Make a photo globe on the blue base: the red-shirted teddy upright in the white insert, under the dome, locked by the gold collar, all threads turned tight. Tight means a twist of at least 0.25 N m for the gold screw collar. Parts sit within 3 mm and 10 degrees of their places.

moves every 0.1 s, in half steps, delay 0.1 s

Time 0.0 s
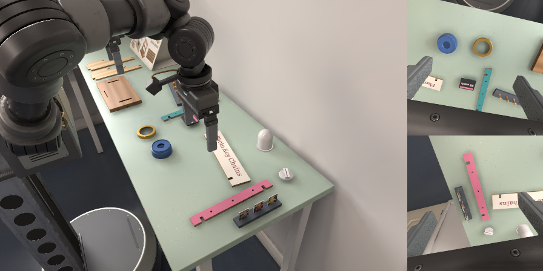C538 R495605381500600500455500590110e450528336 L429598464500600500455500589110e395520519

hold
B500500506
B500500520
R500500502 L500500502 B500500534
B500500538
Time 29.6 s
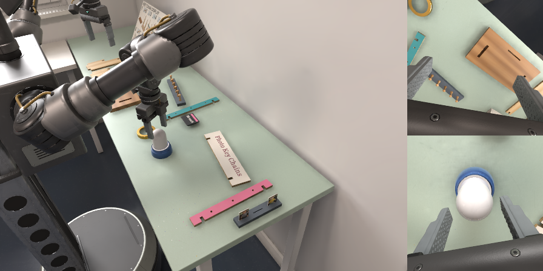C538 R454655450500600501549499587066e490559408 L402598518500600500420500559110e350525557

R452468573500478500500e457468573
R441514591498474501500e458504609
R437542596499470502500e461530620
R445562585500468500500
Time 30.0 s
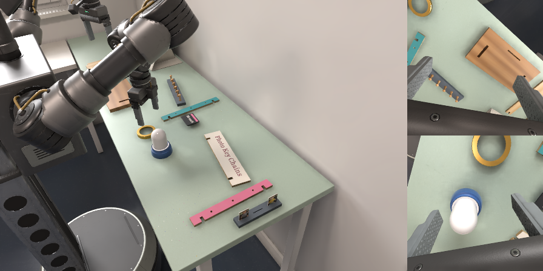C538 R446647462500600500537500593094e482551420 L402598518500600500420499559110e350525557

R454578569502468501500
R466588550502468501500
R480586531502470501500
R490574518500474500500
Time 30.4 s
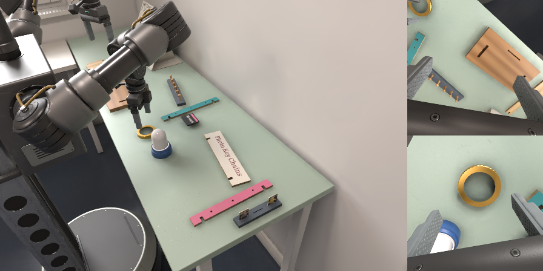C538 R436661477500600500516500599094e476562440 L402598518500600500420500559110e350525557

R496554507500480500500
R499532502501486498500
R500514500
hold
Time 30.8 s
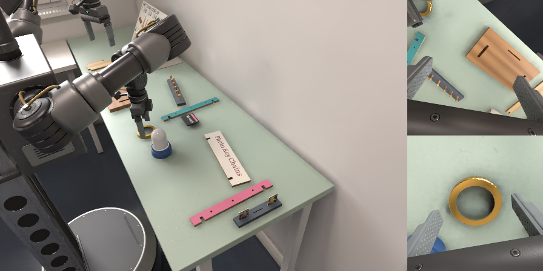C538 R435672479500600500501500600094e475571445 L402598518500600500420500559110e350525557

hold
hold
R502514499502500501490
R502528499
R502532499
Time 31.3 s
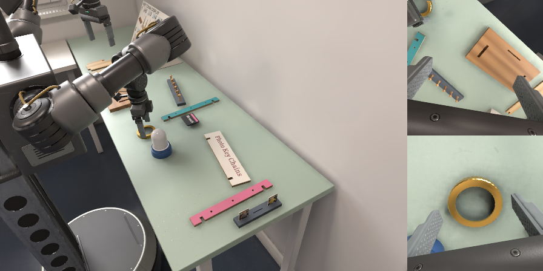C538 R435674479500600500500500600093e475572445 L402598518500600500420500559110e350525557

R500524500
R500514500
hold
hold
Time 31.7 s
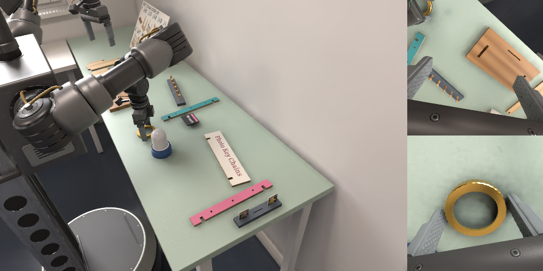C538 R435679479500600501500499600084e476577446 L402598518500600500420500559110e350525557

R500500500500500500486
hold
hold
hold
hold
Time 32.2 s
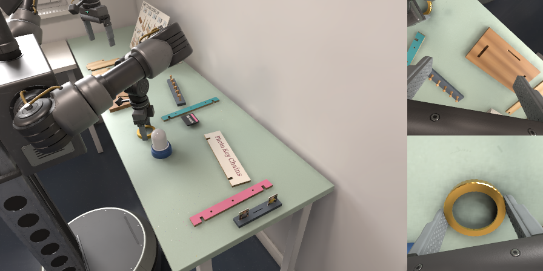C538 R435679479500600501500499600075e476577446 L402598518500600500420500559110e350525557

hold
R498484499500494500492
R501464498500488500500
R502438494500484500500e495442482
R505420489500480500500e497426470
R513402479498474499500
